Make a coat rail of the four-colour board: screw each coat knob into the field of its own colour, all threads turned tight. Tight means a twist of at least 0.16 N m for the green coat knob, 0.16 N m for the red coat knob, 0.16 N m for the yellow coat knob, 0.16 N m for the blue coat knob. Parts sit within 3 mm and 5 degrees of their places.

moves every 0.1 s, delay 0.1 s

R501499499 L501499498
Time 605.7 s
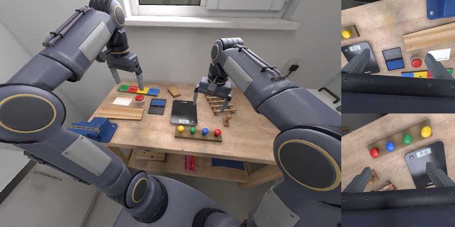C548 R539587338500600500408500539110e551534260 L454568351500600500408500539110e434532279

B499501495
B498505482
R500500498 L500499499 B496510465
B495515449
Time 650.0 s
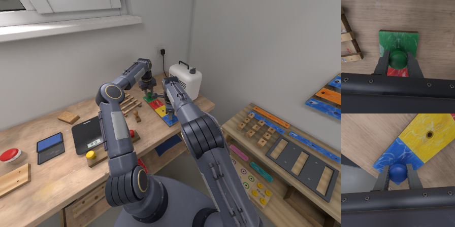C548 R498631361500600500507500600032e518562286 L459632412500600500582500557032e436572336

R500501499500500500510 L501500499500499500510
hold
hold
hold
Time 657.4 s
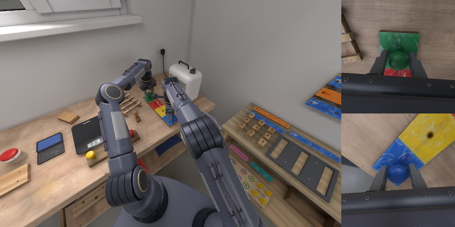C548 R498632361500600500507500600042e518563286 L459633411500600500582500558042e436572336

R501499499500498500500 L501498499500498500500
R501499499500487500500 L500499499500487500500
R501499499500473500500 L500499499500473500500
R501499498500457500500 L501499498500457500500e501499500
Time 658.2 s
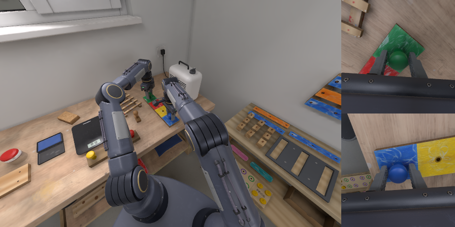C548 R498632361500600500430500571042e523561287 L459633412500600500511500599042e438570336

R501499499500440500500 L501498498500440500500
R500499499499441500500 L501498499500441500500
R501499499500442500500 L500499499500442500500e504499501
R501500498500441500500 L500499499500441500500
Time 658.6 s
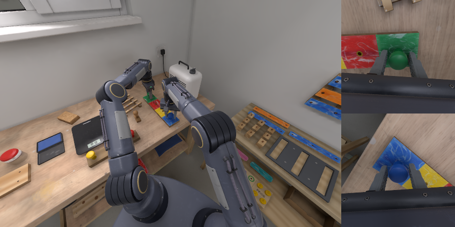C548 R498632361500600500400500496042e527561289 L459633412500600500433500575042e440568335

R500499498500441500500 L500499498500440500500
R500499499500442500500 L501498499500441500500
R500499499500440500500e506503504 L501498498500440500500
R501499499500442500500 L501498499500442500500
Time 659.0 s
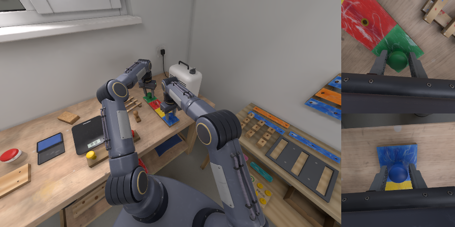C548 R498632361500600500444500417042e531562291 L459633411500600500400500491042e442566335

R500499498500440500500 L500499498500441500500
R501499498500441500500 L501499499500441500500e505500500
R501499498500441500500 L500499498500441500500
R500499499500440500500 L500499499500440500500
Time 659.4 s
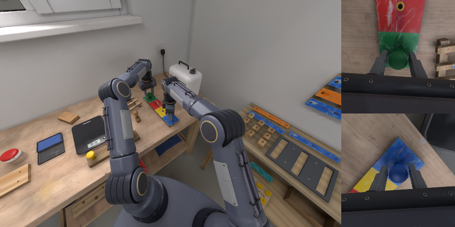C548 R498632361500600500514500401042e534562292 L459632411500600500432500427042e445565334

R501499499500441500500 L500499499500441500500
R501500499500442500500 L501499499500442500500
R501499498500441500500 L501499498500441500500
R500499498500442500500 L501498498501442500500
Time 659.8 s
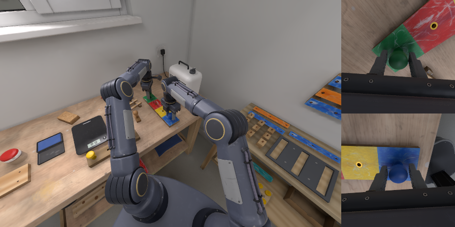C548 R498632361501600500588499452042e538564294 L459632411500600500519500402042e448563334

R500499499500442501500 L500499498501443500500
R500499499500450501500 L500499499500450500500e504501501
R501499499500463500460 L501499499500462500460
R500499498500479500460 L501498499500479500460
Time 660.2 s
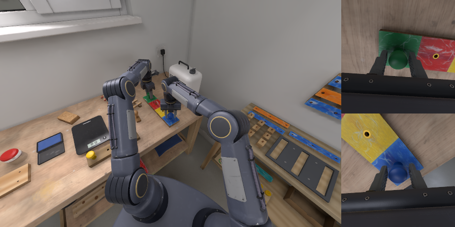C548 R497632361500600500599500515042e541565296 L459632411500600500574500433042e450562334

R501500498500492500460 L501498498500492500460
hold
R501499499501500500466 L500500498500500500466
hold
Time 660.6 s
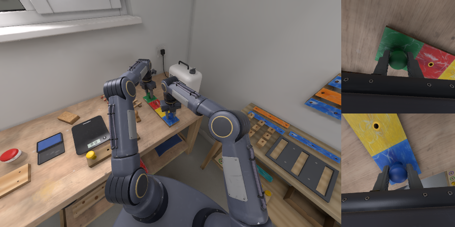C548 R498632361500600500596500527032e541565296 L459632411500600500582500443032e450562334

R500499499500503500500 L500500499500503500500
R500500499500514500500 L500500499500514500500
R500500499500527500500 L500501499500527500500
R501501499500542500500 L500501498500542500500
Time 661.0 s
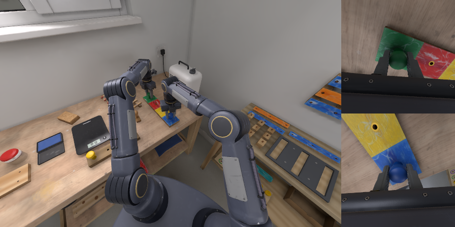C548 R497632361500600500599500515032e540565296 L459632412500600500574500433032e450563334

R501501499500553500500 L500501498500553500500
R501501499500558500500 L500501499500558500500
R500501499500559500500 L500501499500559501500
R500501499500559500500 L500501499501560501500
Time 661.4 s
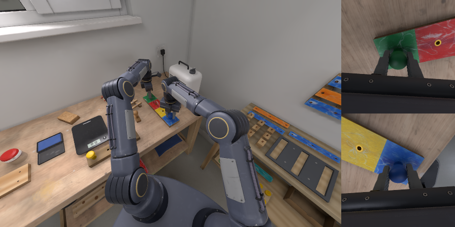C548 R498632361500600500583500445032e538563294 L459632412500600500511500401032e448564335

R500501499500559500500 L500501499500560500500e490507502
R500501499501560500500 L500501499500561500500
R500501499500559500500e487498494 L500501499500559500500
R500501499500559500500 L500501499500559500500
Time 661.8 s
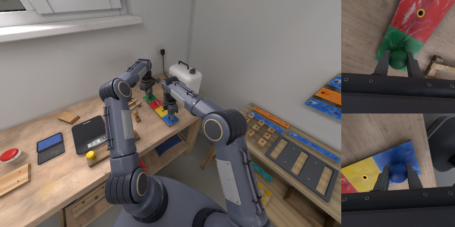C548 R498632361500600500516500401032e534562292 L459632412500600500434500425032e444565335

R500501499500559500500 L500501499500560500500
R501501499500560500500 L500501499500560500500
R501501499500559500500 L501501499500560500500
R501501499500560500500 L501501499500560500500
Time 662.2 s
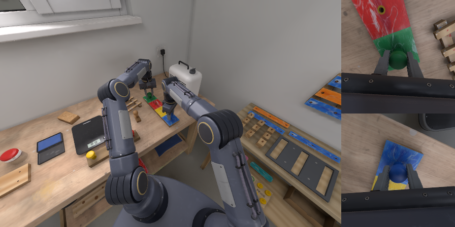C548 R498632361500600500437500422032e530561290 L459632412500600500400500499032e442567335

R501501499500559500500 L501501499500559500500
R501501499500559500500 L500501499500559500500e492507502
R501501499500558500500 L500501499500559500500
R501501499500559500500 L501501499500560500500
